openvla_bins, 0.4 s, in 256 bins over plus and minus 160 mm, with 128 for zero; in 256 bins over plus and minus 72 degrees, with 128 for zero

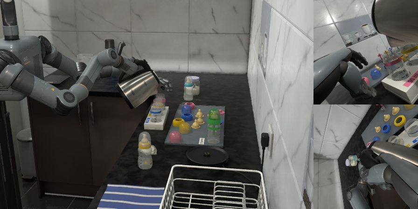R -115 -218 2047, 16 -28 95, 71 70 8, 0, tips 39 72 98, 23 41 107, 6 35 71, -13 34 64. L 40 -58 2191, 47 84 -29, -64 54 55, 68, tips 16 -4 123, 27 -88 125, 6 -89 125, -13 -40 67. Base. Camera 727, -1 -95 -32

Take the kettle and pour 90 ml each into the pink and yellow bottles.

130 127 128 127 128 129 0 128 128 128 128 128 128 128 128 128 128 128 128 128 128 128 128 128 128 181 128 128 128 128 128 128 128 128 128 128 128 128 128 128 128
